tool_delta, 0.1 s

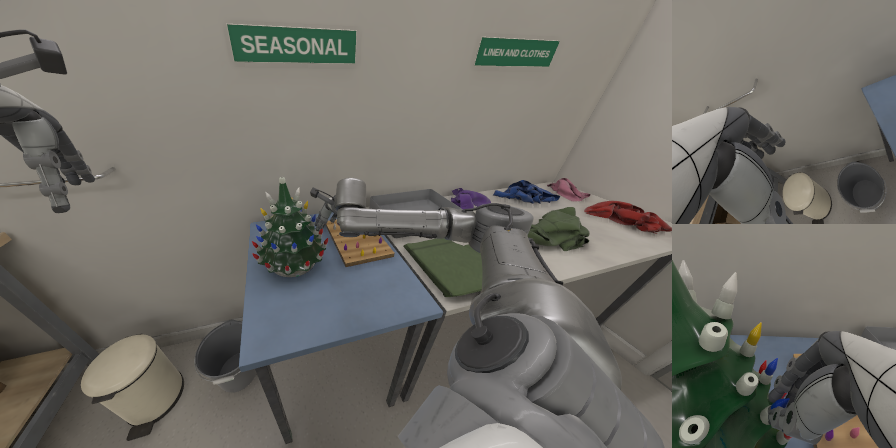R -55 425 639, -45 89 6, 12 -1 99, 4, tips 17 40 134, 26 61 136, 7 61 134, -11 46 61. L -406 143 322, 0 100 0, 61 0 -80, 104, tips 9 10 133, 25 -112 135, 6 -113 135, -11 -113 131. Base. Head -37 33. Camera 587, 0 55 84, 100 0 0

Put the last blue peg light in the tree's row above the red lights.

R500499505500500500496t500508498i499494498m500498499r500500500 L500500500500500500500 B500500500
